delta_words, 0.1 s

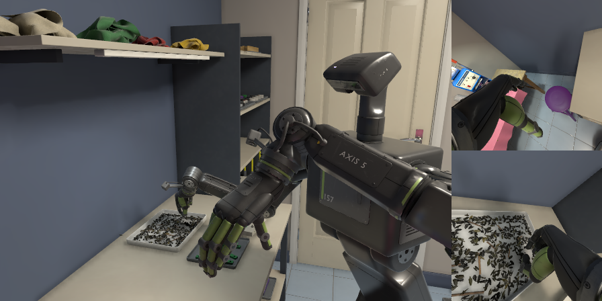R -189 607 1335, 0 100 -1, -42 1 91, 3, tips 17 34 107, 18 61 108, 6 43 74, -10 41 66, -22 39 59. L 16 301 512, 0 100 0, 88 0 48, 96, tips 15 12 123, 21 -106 124, 4 -106 125, -13 -107 122, -28 -104 102. Base. Camera 662, 0 24 97, 100 1 0

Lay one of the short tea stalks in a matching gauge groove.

R left 50 down 1 near 19 cw 5 open 1t500500500i500500500m500500499r500500499l500500499 L right 0 tipaway 0 B500500500
